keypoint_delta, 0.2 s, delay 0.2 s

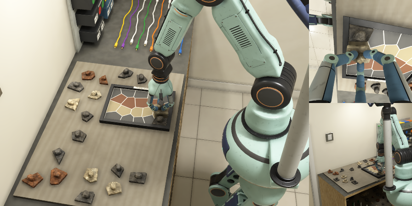R 30 1075 980, -1 100 0, -87 -1 49, 17, tips 0 -15 146, 13 8 146, -17 10 146. Base. Camera 1145, 1 73 68, 100 -1 0

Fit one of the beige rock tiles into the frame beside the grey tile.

R500505499487501507512501493t500510494i482494491m518491490 B500500500
